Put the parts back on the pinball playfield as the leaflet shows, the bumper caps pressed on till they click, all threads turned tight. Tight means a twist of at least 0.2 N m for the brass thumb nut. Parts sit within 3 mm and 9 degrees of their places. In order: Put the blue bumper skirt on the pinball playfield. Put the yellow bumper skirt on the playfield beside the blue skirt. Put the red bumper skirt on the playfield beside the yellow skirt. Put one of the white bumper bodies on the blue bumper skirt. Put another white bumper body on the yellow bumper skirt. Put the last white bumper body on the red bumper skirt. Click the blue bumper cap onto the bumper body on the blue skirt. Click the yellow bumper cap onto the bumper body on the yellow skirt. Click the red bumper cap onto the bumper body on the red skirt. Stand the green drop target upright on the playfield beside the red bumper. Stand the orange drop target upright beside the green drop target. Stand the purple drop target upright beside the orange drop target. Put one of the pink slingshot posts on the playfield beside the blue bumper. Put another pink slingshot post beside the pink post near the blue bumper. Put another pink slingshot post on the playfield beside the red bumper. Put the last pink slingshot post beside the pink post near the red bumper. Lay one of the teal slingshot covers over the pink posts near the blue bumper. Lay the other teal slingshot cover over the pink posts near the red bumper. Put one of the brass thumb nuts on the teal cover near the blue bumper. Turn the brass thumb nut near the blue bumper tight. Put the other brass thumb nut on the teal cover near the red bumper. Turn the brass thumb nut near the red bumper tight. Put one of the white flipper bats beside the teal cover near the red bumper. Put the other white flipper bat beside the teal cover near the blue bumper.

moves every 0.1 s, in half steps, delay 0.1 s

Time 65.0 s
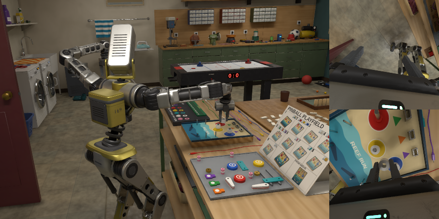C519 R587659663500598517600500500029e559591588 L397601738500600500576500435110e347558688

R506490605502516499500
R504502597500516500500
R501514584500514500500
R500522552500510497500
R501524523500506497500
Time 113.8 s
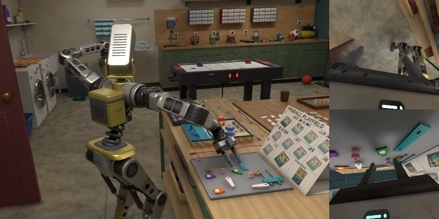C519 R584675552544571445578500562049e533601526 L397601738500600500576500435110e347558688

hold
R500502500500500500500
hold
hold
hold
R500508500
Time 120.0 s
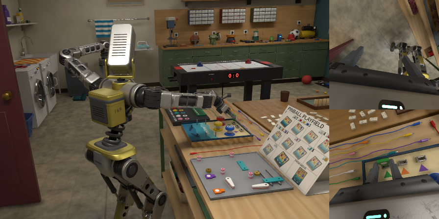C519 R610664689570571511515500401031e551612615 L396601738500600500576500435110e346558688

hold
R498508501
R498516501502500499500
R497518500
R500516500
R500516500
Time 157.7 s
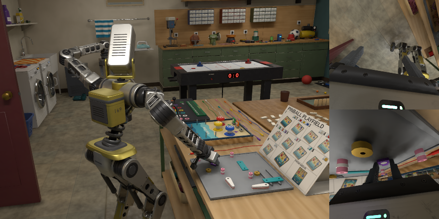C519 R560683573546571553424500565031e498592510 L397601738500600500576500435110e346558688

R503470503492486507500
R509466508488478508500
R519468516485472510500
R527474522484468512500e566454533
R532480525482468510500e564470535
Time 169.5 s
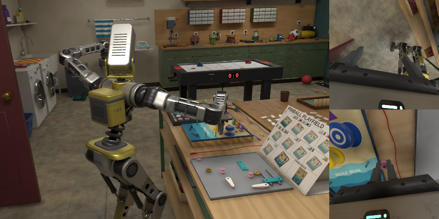C519 R576664629500600500515500401016e554612560 L397601738500600500576500435110e346558688

R486498554
R492512528
R498512510500500500500
hold
hold
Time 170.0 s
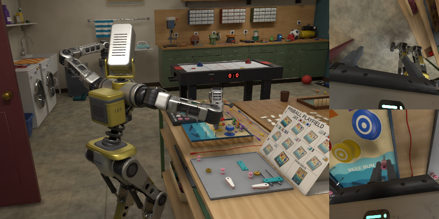C519 R573664642500600500515500401016e556616572 L397601738500600500576500435110e346558688

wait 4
R500506500
R499514498
R499520498
R500522500
R500526500
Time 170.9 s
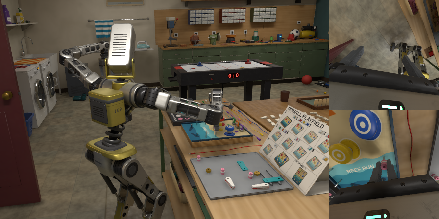C519 R572666642500600500515500401016e556617571 L397601738500600500576500435110e346558688

R500530500
R500532500
R500530500
R500520500
R500510500
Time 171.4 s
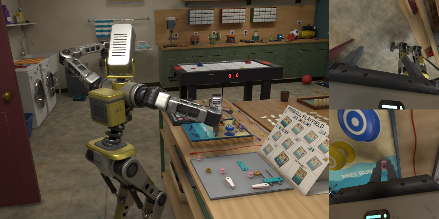C519 R572674642500600500515500401016e555619571 L397601738500600500576500435110e346558688

R500504500
hold
hold
R500500500500500500513
hold
hold
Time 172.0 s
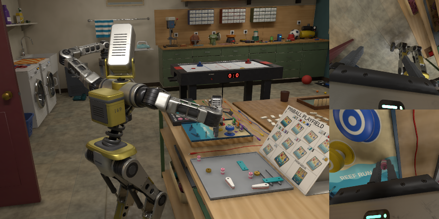C519 R572676642500600500515500401016e555620571 L396601738500600500576500435110e346558688

hold
R500494500
R500480500
R495462488
R483448467500500503500
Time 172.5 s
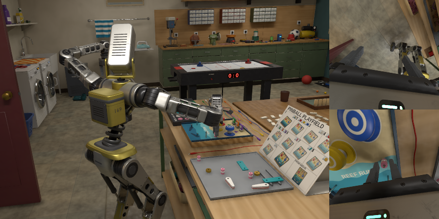C519 R572673641500600500515500401029e555619571 L397601738500600500576500435110e346558688

R469454442498500504500
R456478419498500507500
R448500405498500510503
R446510401498500510500
R446512401498500510500
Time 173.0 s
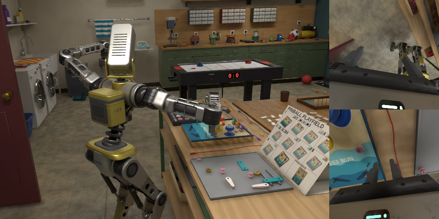C519 R562666622495600499515500401032e552611554 L397601738500600500576500435110e346558688

R446512401498500510500
R446512401499500508500
R446512401499500508500e441420437
R449514407498500510503e440428446
R454516416499500508500
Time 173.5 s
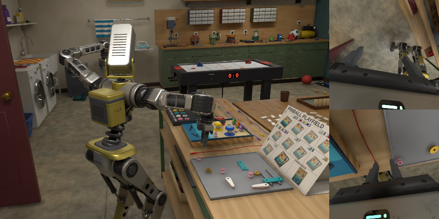C519 R547669595487599498515500401032e539591532 L396601738500600500576500435110e346558688

R464520433498500507500
R480524462
R493520485500500503500
R498510494
hold
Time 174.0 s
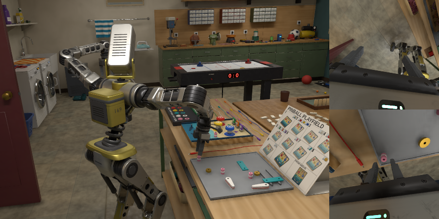C519 R541675583483599498515500401035e531581527 L397601738500600500576500435110e346558688

hold
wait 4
R501508502
R501518502498498501500
R501530502
R502536499
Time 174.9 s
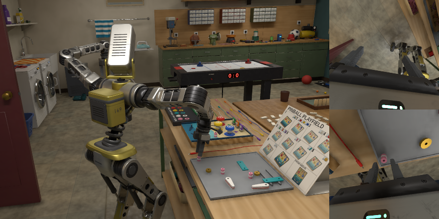C519 R541676583483598497516500401035e532582528 L396601738500600500576500435110e346558688

R502528499
R500516500
hold
hold
hold
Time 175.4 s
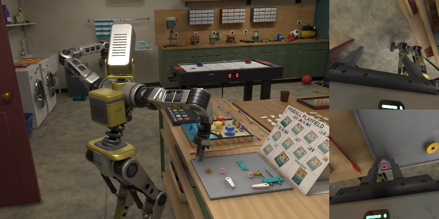C519 R541682583482598497516500401035e535585529 L396601738500600500576500435110e346558688

R500500500500500500475
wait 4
R501500502500500500493
hold
R500500500
hold
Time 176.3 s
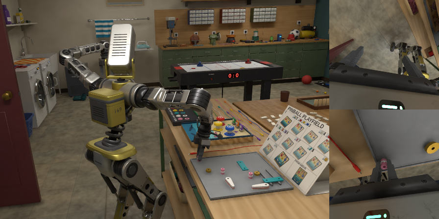C519 R541682583482598497516500401017e535585530 L397601738500600500576500435110e346558688

R500494500
R500484500
R503470513
R510460536
R518458561
R524464580500500500500
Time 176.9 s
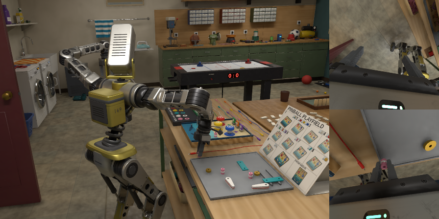C519 R542677587483598497516500401017e534585529 L396601738500600500576500435110e346558688

R527468590
R527470593
R527470593
R527470593
R527470593e542552585
